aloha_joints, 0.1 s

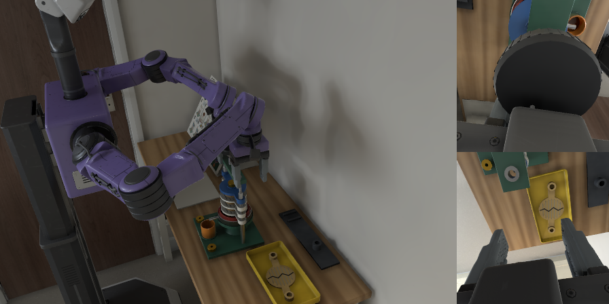R joints 126 77 66 110 -37 -122 -13, 445 -371 307, 0 0 -100, 100 -5 0, 66. L joints 106 -17 81 60 -37 -104 15, 444 -180 268, 0 0 -100, -100 5 0, 31. Torso joints 763. Base. Camera 94 -1236 974, 27 81 -52, 93 -36 -6
[1.856, -0.290, 1.409, 1.052, -0.643, -1.818, 0.256, 0.33, 2.208, 1.344, 1.149, 1.926, -0.641, -2.125, -0.225, 0.70, 0.763, 0.000, 0.000, 0.000]

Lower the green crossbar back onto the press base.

[1.849, -0.286, 1.403, 1.062, -0.658, -1.796, 0.251, 0.24, 2.208, 1.346, 1.149, 1.928, -0.641, -2.126, -0.224, 0.70, 0.763, 0.000, 0.000, 0.000]
